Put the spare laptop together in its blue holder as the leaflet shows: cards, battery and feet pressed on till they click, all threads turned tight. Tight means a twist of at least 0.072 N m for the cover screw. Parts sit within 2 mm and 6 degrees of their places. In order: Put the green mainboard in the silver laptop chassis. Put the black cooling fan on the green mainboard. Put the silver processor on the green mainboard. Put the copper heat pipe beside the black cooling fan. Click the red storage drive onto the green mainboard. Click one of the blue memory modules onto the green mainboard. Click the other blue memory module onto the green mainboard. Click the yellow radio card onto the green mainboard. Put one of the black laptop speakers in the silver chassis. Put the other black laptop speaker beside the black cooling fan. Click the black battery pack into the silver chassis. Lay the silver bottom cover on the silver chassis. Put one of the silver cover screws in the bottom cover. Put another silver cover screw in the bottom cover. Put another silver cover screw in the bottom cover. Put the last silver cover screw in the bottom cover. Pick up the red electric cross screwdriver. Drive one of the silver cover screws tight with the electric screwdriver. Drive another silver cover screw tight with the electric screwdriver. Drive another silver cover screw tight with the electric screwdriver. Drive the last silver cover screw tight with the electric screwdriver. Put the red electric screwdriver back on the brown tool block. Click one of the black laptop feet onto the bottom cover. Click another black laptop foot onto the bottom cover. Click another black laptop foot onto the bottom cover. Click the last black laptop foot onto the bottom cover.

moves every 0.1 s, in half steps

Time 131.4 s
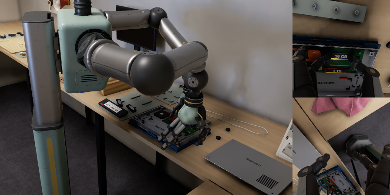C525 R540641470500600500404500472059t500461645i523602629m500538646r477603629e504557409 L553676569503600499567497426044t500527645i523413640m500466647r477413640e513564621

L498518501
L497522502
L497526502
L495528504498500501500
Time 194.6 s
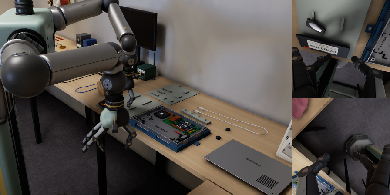C525 R478641461500600500402500482059t500461645i523602629m500538646r477603629e435557404 L473666599486599508571515432052t500536645i523397629m500466647r477401632e453551644

L477500600504554505500e465500551
L476504602506556505500r500496497e466504548
L476506595505554504500e465498541
L482506576504542502500e467506539
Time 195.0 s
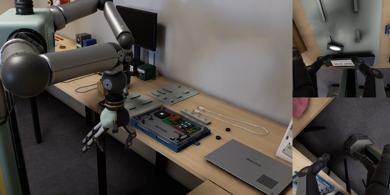C525 R478641461500600500402500482059t500461645i523602629m500538646r477603629e435557404 L469667620488598516539519410052t500536645i523397629m500466647r477398630e444550655

L487502552504530502500r500499499e475520534
L490502527504516502500e491516514
L497500510
hold
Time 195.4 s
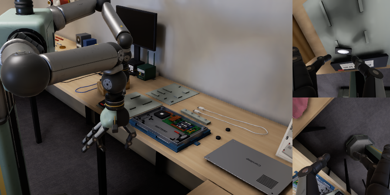C525 R478641461500600500402500482059t500461645i523602629m500538646r477603629e435557404 L468667626489598519529521407052t500536645i523397629m500466647r477398629e441553660

hold
hold
L497500500
L496508501499500498500
L494518499499500496500
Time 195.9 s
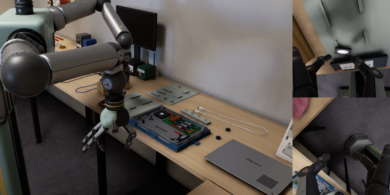C525 R478641461500600500402500482059t500461645i523602629m500538646r477603629e435557404 L468668625489598519529521407052t500536645i523397629m500466647r477398629e441553660

L493528500499500496500
L491534502499498496500e500532507
L494530502499498496500e495536514
L494520502499500496500e494532512
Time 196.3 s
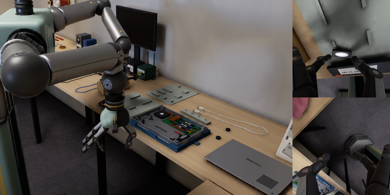C525 R478641461500600500402500482059t500461645i523602629m500538646r477603629e435557404 L466675625492598518531520407052t500536645i523397629m500466647r477398629e441559661

L497512502e500516503
L497510502e503508498
L498508501
L498504501
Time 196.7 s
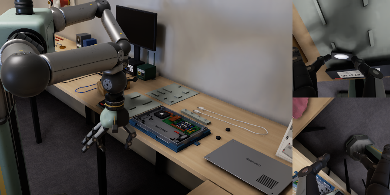C525 R478641461500600500402500482059t500461645i523602629m500538646r477603629e435557404 L466677626493598518531519407052t500536645i523397629m500466647r477398629e440562662

L498502501
hold
hold
hold
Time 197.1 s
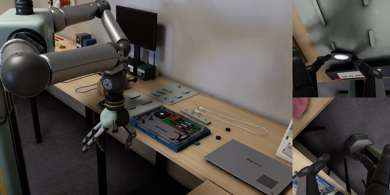C525 R478641461500600500402500482059t500461645i523602629m500538646r477603629e435557404 L466678626493598518531519407053t500536645i523397629m500466647r477398629e440562662

hold
L497498502
L496500505
hold
